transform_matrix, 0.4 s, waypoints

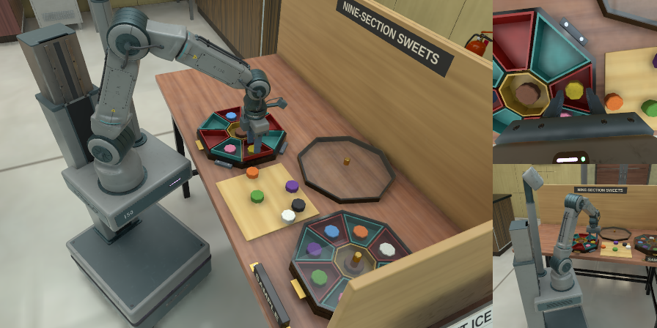R 377 317 51, 0 1 -100, 90 -44 -1, 43. Base. Camera 914 -368 790, -46 56 -69, 75 66 3
matrix: 0.435 0.900 -0.002 0.377 0.900 -0.435 0.012 0.317 0.010 -0.007 -1.000 0.051; gripper: 0.043
base: 0.000 0.000 0.000

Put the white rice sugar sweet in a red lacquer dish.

matrix: 0.456 0.890 0.000 0.409 0.890 -0.456 0.013 0.299 0.011 -0.006 -1.000 0.106; gripper: 0.053
